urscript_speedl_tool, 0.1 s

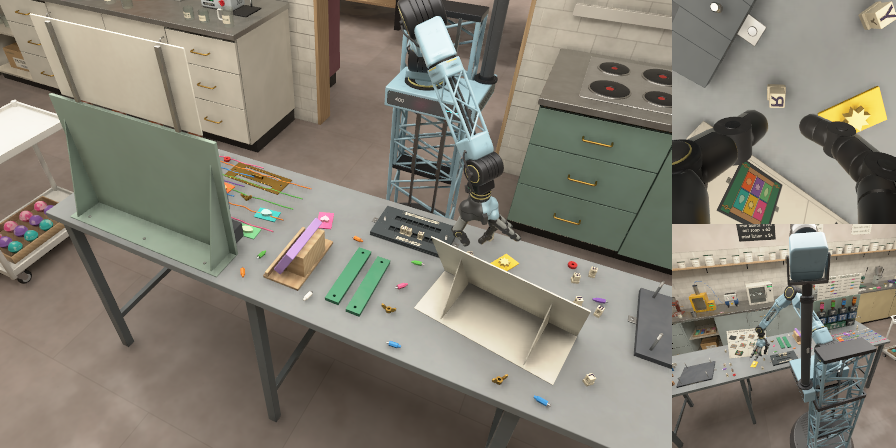R 429 1098 1157, 8 100 1, 99 -9 10, 26, tips 0 -26 176, 30 120 161, 0 23 178, -30 124 157. Base. Camera 1192, -1 66 75, 100 1 0

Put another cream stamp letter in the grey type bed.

speedl(in_tool([-0.002, -0.018, 0.119, 0.00, -0.01, 0.09]), a=5)
rq_move(212)
set_thumb([0.000, 0.000, 0.000])
set_index([0.000, 0.000, 0.000])
set_middle([0.000, 0.000, 0.000])
set_ring([0.000, 0.000, 0.000])
set_base([0.000, 0.000, 0.00])
